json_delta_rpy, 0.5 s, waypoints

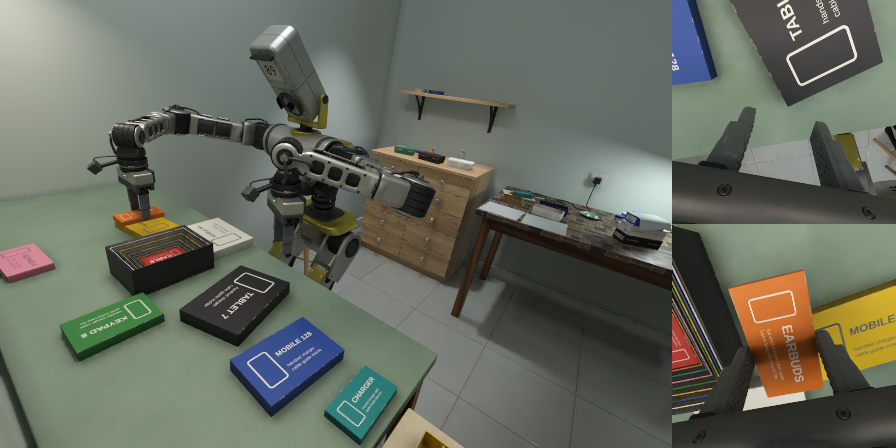R 526 -139 120, -1 0 -100, 7 -100 0, 58. L 369 300 162, 1 0 -100, -34 -94 0, 52. Base. Camera 801 812 526, -70 -58 -41, -67 73 11

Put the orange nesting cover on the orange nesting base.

{"right": {"position": {"x": 0.5, "y": 137.8, "z": -2.0}, "rotation": {"roll": 0.1, "pitch": -0.1, "yaw": 0.2}, "grip": 0.50}, "left": {"position": {"x": 0.1, "y": 0.0, "z": 0.0}}, "base": {"forward": 0.0, "left": 0.1, "turn_left": 0.0}}
